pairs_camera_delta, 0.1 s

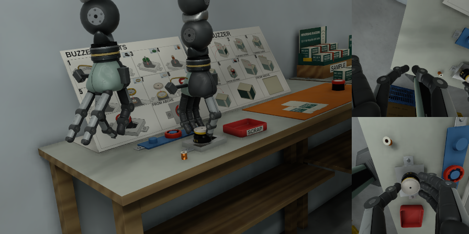R 65 26 954, 7 96 27, -62 -17 77, 39, tips 0 -29 145, 23 25 147, 0 28 147, -23 25 146. L -127 26 797, 10 96 25, 58 -26 77, 4, tips 0 12 145, 23 -103 129, 0 -10 147, -23 -103 129. Base. Camera 318, -9 -96 -25

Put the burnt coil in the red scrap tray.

R: position x=+0 y=-8 z=-1 grip=-15 thumb thumb_x=+0 thumb_y=+2 thumb_z=+0 index index_x=+0 index_y=-1 index_z=+0 middle middle_x=+0 middle_y=-4 middle_z=-1 | L: position x=+0 y=+0 z=+1 grip=+1 thumb thumb_x=+0 thumb_y=+0 thumb_z=+0 index index_x=+0 index_y=+0 index_z=-1 middle middle_x=+0 middle_y=+0 middle_z=+0 ring ring_x=+0 ring_y=+0 ring_z=-1 | base forward=+0 left=+0 turn_left=+0.0
